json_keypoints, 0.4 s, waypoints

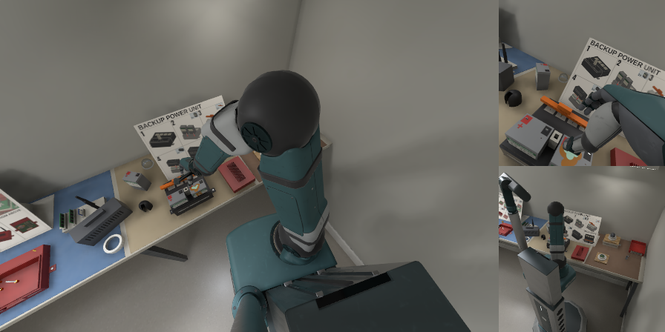R 410 317 954, -7 33 -94, 97 26 1, 61, tips 15 9 125, 21 84 126, 4 85 125. Base. Camera 7 154 1570, 53 -15 -84, -27 -96 0
{"arm": {"points": [419.0, 277.3, 1067.0, 371.2, 306.3, 953.4, 449.2, 326.9, 954.5], "thumb": [15.2, 9.1, 124.7], "index": [21.3, 84.3, 125.6], "middle": [3.8, 85.2, 125.2]}, "base": [0.0, 0.0, 0.000]}

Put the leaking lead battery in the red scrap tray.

{"arm": {"points": [394.4, 250.0, 1044.6, 346.3, 274.3, 930.0, 424.4, 296.0, 930.5], "thumb": [15.3, 8.8, 124.7], "index": [21.2, 84.6, 125.6], "middle": [3.9, 85.3, 125.2]}, "base": [0.1, 0.0, 0.000]}
